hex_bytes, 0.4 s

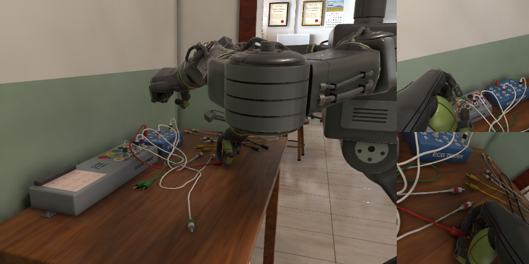R 80 338 970, -9 100 -2, -23 0 97, 0, tips 18 34 106, 20 55 108, 6 43 65, -10 41 57, -22 41 52. L -69 122 837, -7 78 63, 86 37 -36, 12, tips 17 -27 106, 17 -66 108, 6 -43 74, -10 -40 66, -21 -39 60. Base. Camera 333, 0 23 97, 100 -1 0

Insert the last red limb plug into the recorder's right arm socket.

81980571A81781C7E5FFF8008008007F77ED7FA80180C7F77F480E7F2800800800800800800800800800C7A7F484C8077F97B4800800800800800800800800800800800800800
